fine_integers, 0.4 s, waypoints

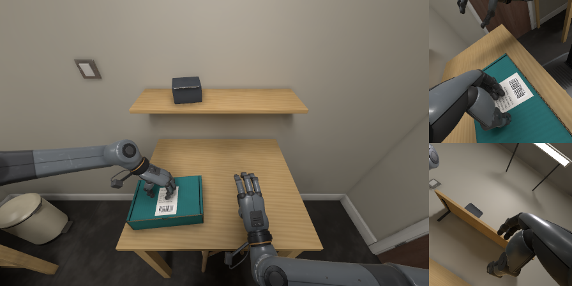R 429 -83 978, 92 11 -37, 36 5 93, 62, tips 17 7 124, 27 86 125, 6 86 125, -16 86 121. L 458 209 884, -9 16 -98, -12 98 17, 38, tips 17 -20 124, 26 -73 125, 6 -76 126, -15 -74 121. Base. Head 0 42. Camera 134 0 1441, 74 0 -67, 0 -100 0
42879,-8302,97761,13961,15901,10754,6221,1664,716,12362,2709,8554,12466,560,8620,12463,-1609,8602,12101,45838,20854,88393,1933,-30427,-2563,3832,1691,-2004,12356,2594,-7343,12464,560,-7630,12565,-1496,-7355,12097,0,0,0,2,7335

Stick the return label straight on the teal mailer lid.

42846,-8323,97786,13959,15897,10757,6184,1676,744,12362,2727,8555,12462,560,8610,12467,-1612,8583,12102,43342,20621,88600,1919,-30399,-2594,3689,1654,-2005,12357,2601,-7312,12465,560,-7456,12503,-1452,-7390,12086,-5,0,0,-16,7333
